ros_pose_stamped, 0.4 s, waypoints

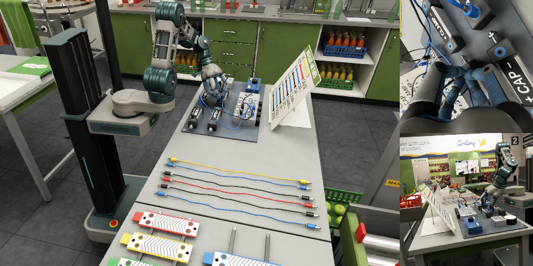R 455 190 920, 40 -40 -83, 8 91 -40, 8, tips 0 -18 155, 8 0 152, 0 10 153, -16 0 156. Base. Camera 572 -1043 1584, -14 80 -59, 99 17 -1
pose: {position: {x: 0.4553, y: 0.1900, z: 0.9201}, orientation: {x: -0.002, y: 0.955, z: -0.208, w: 0.210}}
gripper: {position: 0.0084}
thumb: {thumb_x: 0.0000, thumb_y: -0.0177, thumb_z: 0.1555}
index: {index_x: 0.0076, index_y: 0.0000, index_z: 0.1524}
middle: {middle_x: 0.0000, middle_y: 0.0097, middle_z: 0.1529}
ring: {ring_x: -0.0164, ring_y: 0.0000, ring_z: 0.1559}
base: {forward: 0.0000, left: 0.0000, turn_left: 0.000}

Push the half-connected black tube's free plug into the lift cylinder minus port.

pose: {position: {x: 0.4563, y: 0.1890, z: 0.9239}, orientation: {x: -0.002, y: 0.983, z: -0.129, w: 0.129}}
gripper: {position: 0.0000}
thumb: {thumb_x: 0.0000, thumb_y: -0.0157, thumb_z: 0.1555}
index: {index_x: 0.0127, index_y: 0.0000, index_z: 0.1544}
middle: {middle_x: 0.0000, middle_y: 0.0127, middle_z: 0.1539}
ring: {ring_x: -0.0124, ring_y: 0.0000, ring_z: 0.1539}
